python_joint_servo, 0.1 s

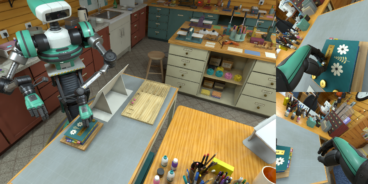R joints 28 41 -16 114 34 -72 19, 551 -234 278, 25 3 -97, 95 17 25, 4, tips 15 37 124, 23 56 126, 6 56 126, -10 40 66, -21 39 60. L joints 69 17 -95 82 32 -64 78, 525 -33 81, 0 0 -100, -100 7 0, 16, tips 15 -32 125, 24 -63 125, 6 -62 125, -10 -42 58, -22 -41 52. Torso joints 351. Base. Camera 1383 -160 977, -67 41 -61, 52 86 1
right.servo_j([0.493, 0.714, -0.287, 1.981, 0.598, -1.258, 0.337])
right.gripper.move(0.004)
right.move_thumb(0.015, 0.037, 0.124)
right.move_index(0.023, 0.056, 0.126)
right.move_middle(0.006, 0.056, 0.126)
right.move_ring(-0.010, 0.040, 0.066)
right.move_little(-0.021, 0.039, 0.060)
left.servo_j([1.207, 0.288, -1.661, 1.435, 0.563, -1.113, 1.369])
left.gripper.move(0.016)
left.move_thumb(0.015, -0.032, 0.125)
left.move_index(0.024, -0.063, 0.125)
left.move_middle(0.006, -0.062, 0.125)
left.move_ring(-0.010, -0.042, 0.058)
left.move_little(-0.022, -0.041, 0.052)
torso.move(0.351)
base.move(0.000, 0.000, 0.000)

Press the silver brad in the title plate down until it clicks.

right.move_thumb(0.015, 0.037, 0.125)
right.move_index(0.023, 0.055, 0.125)
right.move_middle(0.006, 0.055, 0.126)
right.move_ring(-0.010, 0.041, 0.066)
left.gripper.move(0.019)
left.move_thumb(0.015, -0.029, 0.125)
left.move_index(0.024, -0.064, 0.125)
left.move_middle(0.006, -0.064, 0.125)
left.move_ring(-0.010, -0.040, 0.064)
left.move_little(-0.021, -0.039, 0.057)
